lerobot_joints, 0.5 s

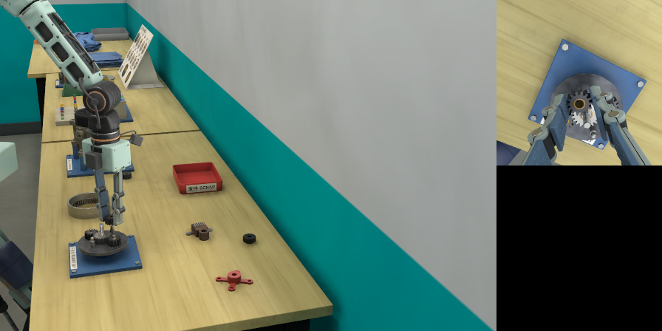R joints 18 26 10 118 -7 37 -68, 446 -72 880, 0 0 -100, 90 -43 0, 30. Torso joints 335. Base. Camera 921 -1327 1486, -11 93 -35, 99 12 1
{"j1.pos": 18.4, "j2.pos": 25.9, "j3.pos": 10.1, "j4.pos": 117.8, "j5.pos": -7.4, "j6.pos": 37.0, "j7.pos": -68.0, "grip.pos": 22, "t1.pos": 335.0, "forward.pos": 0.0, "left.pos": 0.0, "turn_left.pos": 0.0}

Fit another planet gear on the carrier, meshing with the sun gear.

{"j1.pos": 17.8, "j2.pos": 28.1, "j3.pos": 9.6, "j4.pos": 118.4, "j5.pos": -8.1, "j6.pos": 34.1, "j7.pos": -67.3, "grip.pos": 12, "t1.pos": 335.0, "forward.pos": 0.0, "left.pos": 0.0, "turn_left.pos": 0.0}
